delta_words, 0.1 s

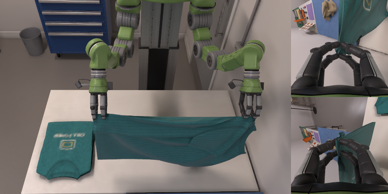R -157 839 637, 1 75 -66, -2 66 75, 1, tips 18 -10 145, 18 7 143, -18 8 144, -18 -8 145. L 439 838 650, 2 75 -66, -2 66 75, 0, tips 18 9 144, 18 -6 144, -18 -8 144, -18 6 143. Base. Camera 1336, 2 75 66, 100 -3 0

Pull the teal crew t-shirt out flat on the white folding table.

R up 18 near 7 tipnear 2 close 1t500531479i500460470m500458468r500542467 L up 18 near 7 tipnear 2t500470481i500539470m500541468r500461469 B500500500
